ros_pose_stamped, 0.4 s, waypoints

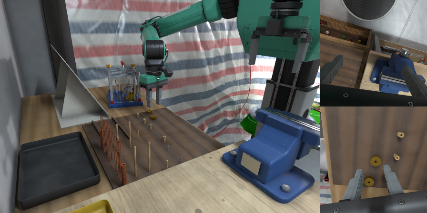R 472 -256 79, -1 1 -100, 99 16 -1, 37. L 324 100 283, 0 0 -100, 0 100 0, 110. Base. Camera 911 373 387, -55 -74 -39, -81 59 2
right_pose: {position: {x: 0.4717, y: -0.2562, z: 0.0792}, orientation: {x: -0.649, y: -0.761, z: -0.001, w: 0.005}}
right_gripper: {position: 0.0373}
left_pose: {position: {x: 0.3235, y: 0.1005, z: 0.2825}, orientation: {x: 0.000, y: -1.000, z: -0.001, w: 0.001}}
left_gripper: {position: 0.1100}
base: {forward: 0.0000, left: 0.0000, turn_left: 0.000}

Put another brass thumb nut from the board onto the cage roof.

right_pose: {position: {x: 0.4772, y: -0.2560, z: 0.0253}, orientation: {x: -0.649, y: -0.761, z: -0.001, w: 0.000}}
left_pose: {position: {x: 0.3233, y: 0.1002, z: 0.2826}, orientation: {x: 0.000, y: -1.000, z: -0.001, w: 0.001}}
base: {forward: -0.0001, left: 0.0001, turn_left: 0.000}
